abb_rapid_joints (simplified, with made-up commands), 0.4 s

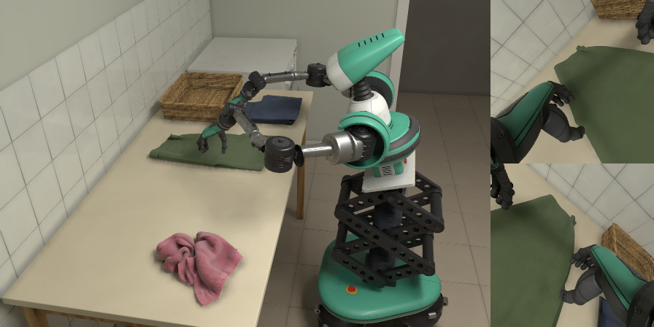R joints 105 40 -78 95 61 -75 52, 650 -105 75, -1 4 -100, 100 8 0, 60, tips 15 9 124, 21 84 125, 4 85 125, -13 85 122, -28 87 109. L joints 113 41 -90 93 68 -67 51, 661 118 71, 0 -3 -100, -99 12 0, 60, tips 15 -9 124, 21 -84 125, 4 -85 125, -12 -85 122, -26 -83 111. Torso joints 119. Base. Camera 20 1738 1046, 26 -82 -52, -96 -28 -4
T_ROB_R: MoveAbsJ [104.5,39.5,-78.1,95.1,61.3,-75.0,52.5], v10, fine, tool0;
T_ROB_R: g_MoveTo 60.2;
T_ROB_R: Set_thumb [15.1,9.2,124.5];
T_ROB_R: Set_index [21.0,84.3,125.3];
T_ROB_R: Set_middle [4.0,84.5,125.2];
T_ROB_R: Set_ring [-12.6,85.2,121.9];
T_ROB_R: Set_little [-27.7,87.0,109.2];
T_ROB_L: MoveAbsJ [113.5,41.0,-90.2,93.0,67.8,-66.9,50.7], v10, fine, tool0;
T_ROB_L: g_MoveTo 60.1;
T_ROB_L: Set_thumb [15.2,-9.3,124.0];
T_ROB_L: Set_index [21.1,-84.0,125.3];
T_ROB_L: Set_middle [4.3,-84.9,125.4];
T_ROB_L: Set_ring [-12.3,-85.0,121.6];
T_ROB_L: Set_little [-26.4,-83.5,110.7];
Set_torso [118.9];
Set_base [0.0,0.0,0.0];

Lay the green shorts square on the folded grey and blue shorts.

T_ROB_R: MoveAbsJ [102.8,36.6,-79.9,93.8,56.1,-76.3,60.0], v80, fine, tool0;
T_ROB_R: g_MoveTo 60.0;
T_ROB_R: Set_thumb [14.7,9.2,124.8];
T_ROB_R: Set_index [20.9,84.0,125.3];
T_ROB_R: Set_middle [4.0,84.5,124.4];
T_ROB_R: Set_ring [-12.6,85.0,121.9];
T_ROB_R: Set_little [-27.0,86.6,108.9];
T_ROB_L: MoveAbsJ [112.1,39.7,-91.6,93.0,63.2,-68.3,58.3], v50, fine, tool0;
T_ROB_L: g_MoveTo 60.2;
T_ROB_L: Set_thumb [15.4,-9.0,124.0];
T_ROB_L: Set_index [21.0,-84.2,125.3];
T_ROB_L: Set_ring [-12.4,-84.8,121.6];
T_ROB_L: Set_little [-27.3,-87.0,109.5];
Set_base [0.1,-0.2,0.0];
